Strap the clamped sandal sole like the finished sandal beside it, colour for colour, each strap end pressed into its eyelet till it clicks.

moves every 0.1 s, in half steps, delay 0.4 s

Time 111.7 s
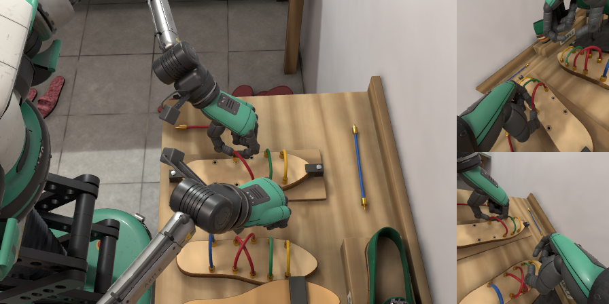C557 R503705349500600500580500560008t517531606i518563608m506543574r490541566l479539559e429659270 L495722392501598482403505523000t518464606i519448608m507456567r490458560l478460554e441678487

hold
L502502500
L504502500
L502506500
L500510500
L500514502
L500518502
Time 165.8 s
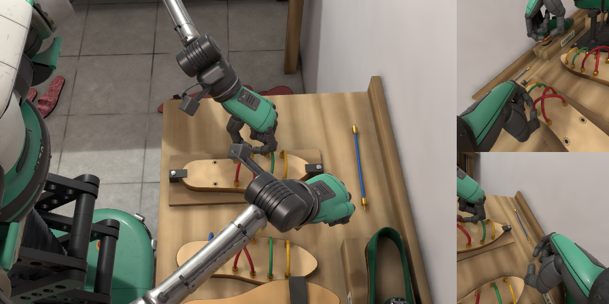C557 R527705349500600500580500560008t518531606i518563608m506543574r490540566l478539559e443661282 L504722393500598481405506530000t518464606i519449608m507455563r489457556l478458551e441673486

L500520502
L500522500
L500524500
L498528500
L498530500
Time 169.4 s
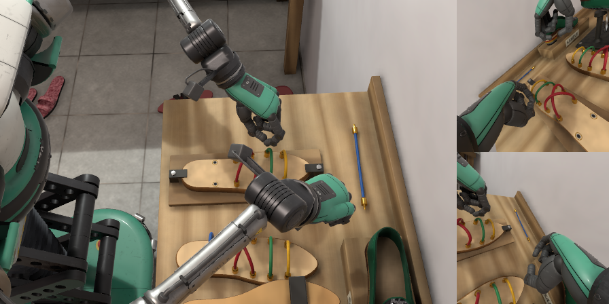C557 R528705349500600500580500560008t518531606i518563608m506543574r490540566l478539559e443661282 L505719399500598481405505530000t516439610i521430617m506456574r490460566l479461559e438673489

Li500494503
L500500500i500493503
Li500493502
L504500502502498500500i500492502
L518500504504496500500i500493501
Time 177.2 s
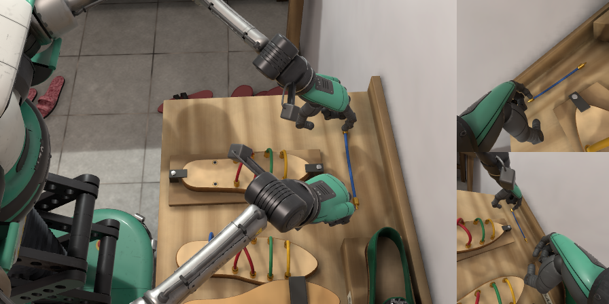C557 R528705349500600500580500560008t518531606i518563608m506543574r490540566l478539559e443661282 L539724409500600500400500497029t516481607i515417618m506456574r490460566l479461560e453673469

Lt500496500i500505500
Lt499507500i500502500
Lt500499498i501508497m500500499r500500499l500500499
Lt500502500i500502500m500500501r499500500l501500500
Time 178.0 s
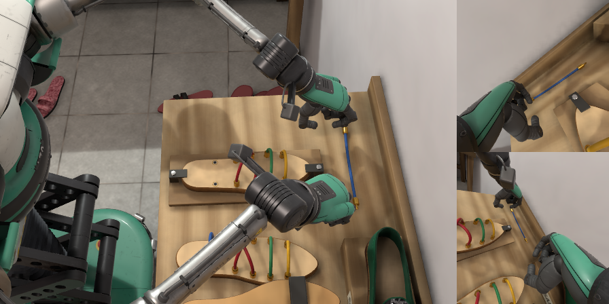C557 R528705349500600500580500560008t518531606i518563608m506543574r490540566l478539559e443661282 L539724409500600500400500497013t517474606i518436607m506457574r490460566l479461559e453673469

L538504512500504500500t500501501i499498501l500500501e508502482
L548508516500506500500i499495502m500500501r500500501l500500501
L544516514500506500500
L534520510
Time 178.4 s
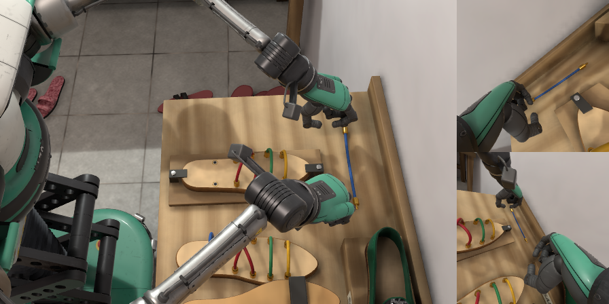C557 R528705349500600500580500560008t518531606i518563608m506543574r490540566l478539559e443661282 L542724411500600500400500498007t517470605i518438607m506457573r490460566l478461559e454673468

L520520506
L510512502
L502506502
hold
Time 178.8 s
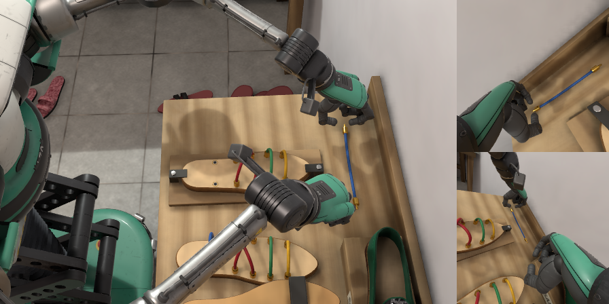C557 R528706349500600500580500560008t518531606i518563608m506543574r490540566l478539559e443661282 L549727413499600500400499501011t517472606i518435608m506457574r490460566l478461560e456675463

hold
hold
hold
hold
hold
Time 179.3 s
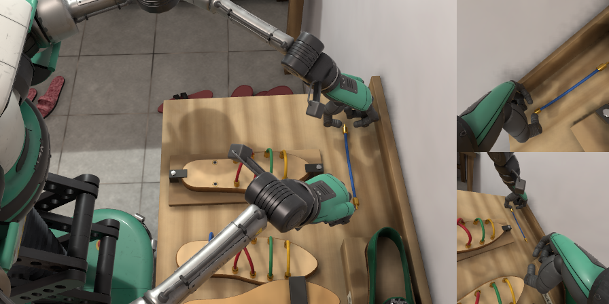C557 R528705349500600500580500560008t518531606i518563608m506543574r490540566l478539559e443661282 L551729413500600500400500501011t517472606i518435608m506457574r490460566l478461560e456676463

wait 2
L498502500
L498508500
L498512500500502500500
L498512498
L498510498
L498510500
L500510500
L500510500
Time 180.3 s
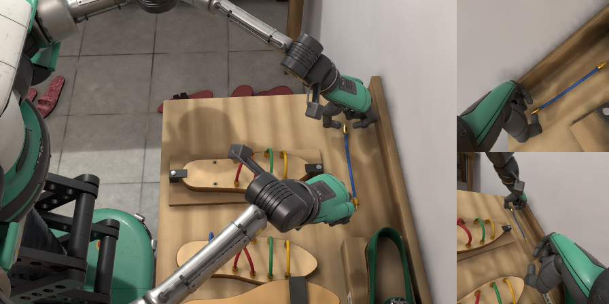C557 R528705349500600500580500560008t518531606i518563608m506543574r490540566l478539559e443661282 L550731413500600500400500502011t517472606i518435608m506457574r490460566l478461560e456677463

L500510500
L500508500
L500506500
L498506500
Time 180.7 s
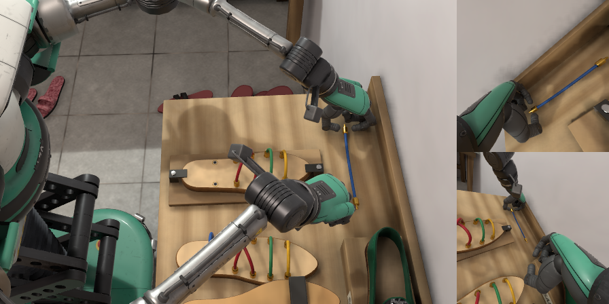C557 R528705349500600500580500560008t518531606i518563608m506543574r490540566l478539559e443661282 L550733413500600500400500502011t517472606i518435608m506457574r490460566l478461560e456678463

L500500500
hold
hold
Li499499501
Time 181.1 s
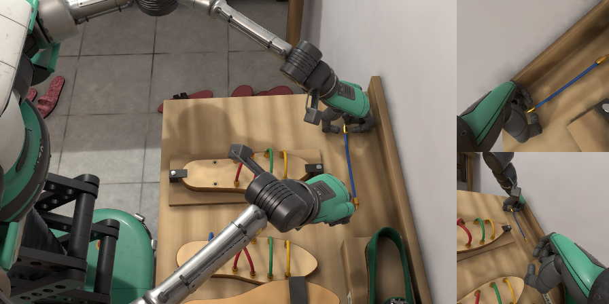C557 R527705349500600500580500560008t518531606i518563608m506543574r490540566l478539559e443661282 L550734413500600500400500502011t517472606i518435607m506457574r490460566l478461560e456679463

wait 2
L498500500t500497500i500502501
Lt500495500i500505500
Li501505500
Lt500497500i501505500
Lt500498500i501505500
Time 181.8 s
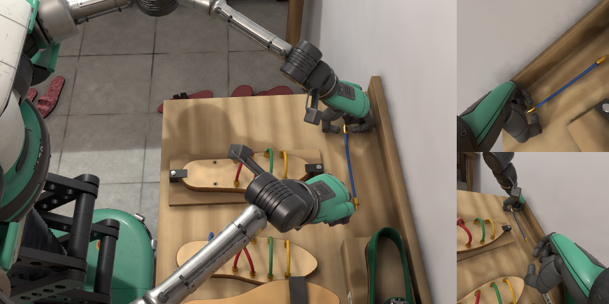C557 R528705349500600500580500560008t518531606i518563608m506543574r490540566l478539559e443661282 L550734413500600500400500502011t517471606i517435608m506457574r490460566l478461560e456679463

Li500505500
Lt500498500i500505500
Lt500501499i500500499
Lt500498498i500502498m500500498r500500498l501500498
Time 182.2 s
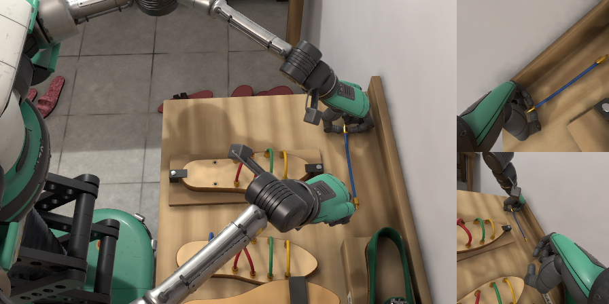C557 R528705349500600500580500560008t518531606i518563608m506543574r490540566l478539559e443661282 L550734413500600500400500502003t517467607i518440608m506457574r490460566l478461560e456679463

Lm500500497r500500497l501500497
Lt501496498i501503499m500500497r500500497
Lm500500497r500500497l501500497
Lm500500497r500500497
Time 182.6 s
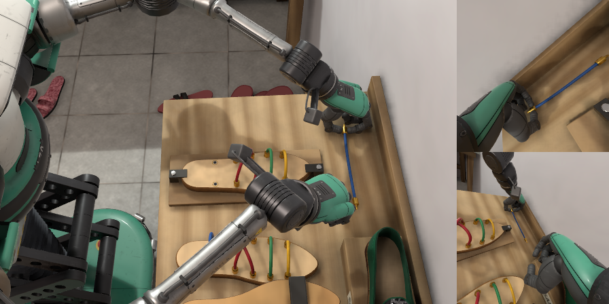C557 R528705349500600500580500560008t518531606i518563608m506543574r490540566l478539559e443661282 L550734413500600500400500502002t517467606i519443607m506457574r490460566l479461560e456679463

Lt500497499i500504499m500500497r500500497l500500498
Lm500500497r500500497l500500498
Lm500500497l500499498
hold
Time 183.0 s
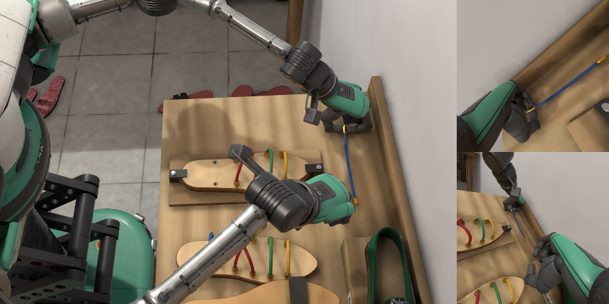C557 R528705349500600500580500560008t518531606i518563608m506543574r490540566l478539559e443661282 L550734413500600500400500502000t518465605i519444607m506457570r490460562l479461556e456679463

Lm500499498r500499499l500499499
hold
hold
Lr499499499l500499499
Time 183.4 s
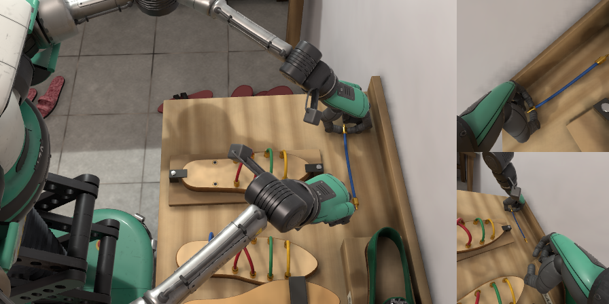C557 R528705349500600500580500560008t518531606i518563608m506543574r490540566l478539559e443661282 L550734413500600500400500502000t518465606i519444607m506456565r491460559l479460553e456679463

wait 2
L500498500
L500492500
L500478496498500500500
L500462490
L498444484496498500500
L498428476496498500500
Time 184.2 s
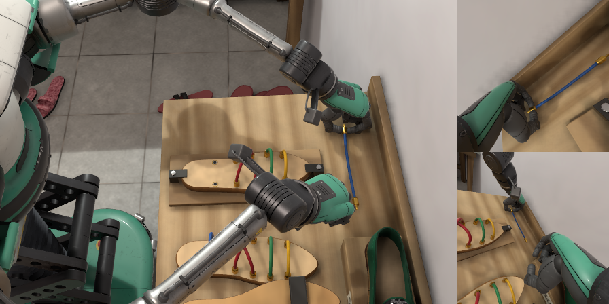C557 R528705349500600500580500560008t518531606i518563608m506543574r490540566l478539559e443661282 L550734413500600500400500502001t518465606i519444608m506456565r490459558l478459552e456679463

L498410470494498500500
L498398464494500500500e502458474
L498388462492498500500e502454468
L498382458492498498500e500450462
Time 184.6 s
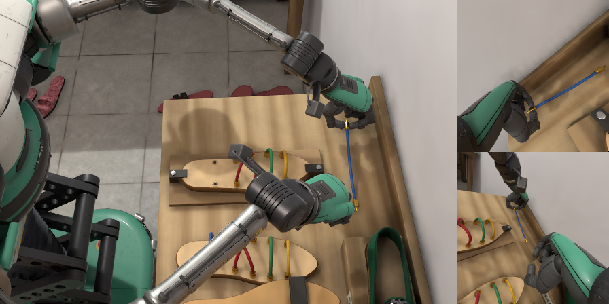C557 R528705350500600500580500560008t518531606i518563608m506543574r490540566l478539559e443661282 L550722409500600497400500501001t518465606i519444608m506456565r490459558l478459552e456675462

L498382456490498498500
L496384458490498500500
L486394462490498500500
L474406464490498500500
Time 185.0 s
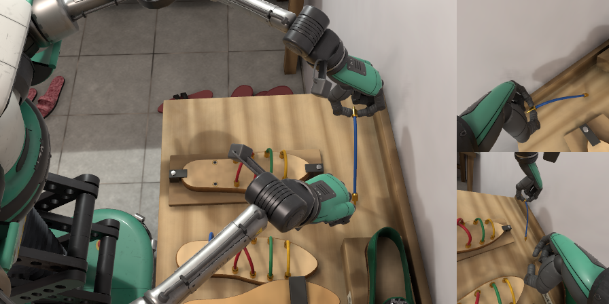C557 R528705349500600500580500560008t518531606i518563608m506543574r490540566l478539559e443661282 L550699401501600492400501500001t518465606i519444608m506456565r490459558l478459552e457667456

L458424470490498500500
L444440474488498500500e484472526
L428460482486498500500e478478556
L414476485484498500500
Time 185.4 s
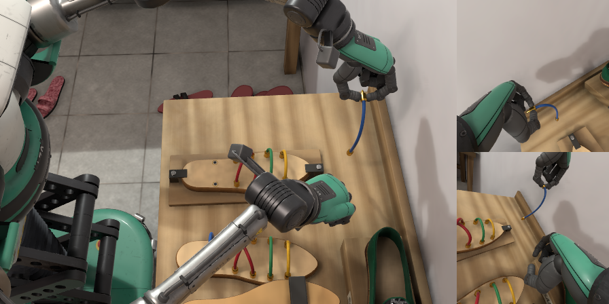C557 R528706349500600500580500560008t518531606i518563608m506543574r490540566l478539559e443661282 L548681394501599485400500498001t518465606i519444608m506456565r490459558l478459552e456659448

L400490489484498500500
L394498491482498500500
L392500491482498502500e468504572
R498498500 L392502491482498502500e466502564
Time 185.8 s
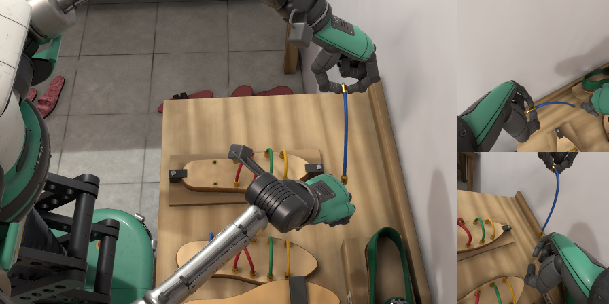C557 R528705349500600500580500560008t518531606i518563608m506543574r490540566l478539559e443661282 L532671389502597475400501496001t518465606i519444608m506456565r490459558l478459552e452654457

R488498502502502500500 L390502491484498502500
R476496506506506500500 L390500491484498502500
R454494514510512500500 L396504493484498502500
R434492518514518502500 L406510497486498502500
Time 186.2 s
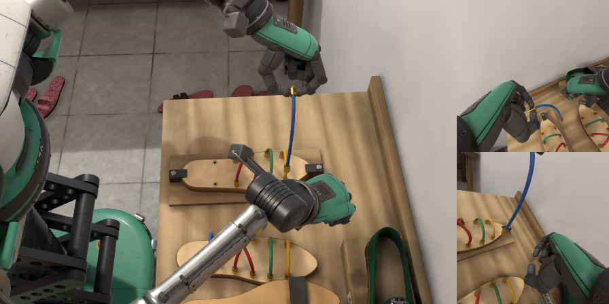C557 R528706350500600500580500560008t518531606i518563608m506543574r490540566l478539559e443661282 L513671387503594465400501494001t518465606i519444608m506456565r490459558l478459552e446655472

R414490523520522502500e452492458 L422520503488498502500e470508540
R404490527522524502500e448492458 L436526508490498502500
R398488529524524502500e446496458 L452532512492500502500
R400492529522524504500 L466532516
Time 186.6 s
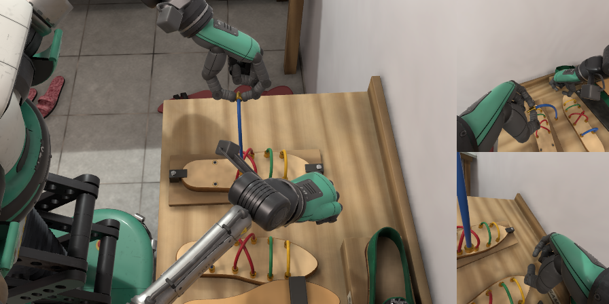C557 R519704352500600507584496554008t518531606i518563608m506543574r490540566l478539559e438661277 L493672385504589455400501492001t518465606i519444608m506456565r490459558l478459552e440657481

R410496529522522504500 L482530516498500500500
R422506529518520504500 L494530516
R446516528512514502500 L500522512
R466524526508508502500 L500514508
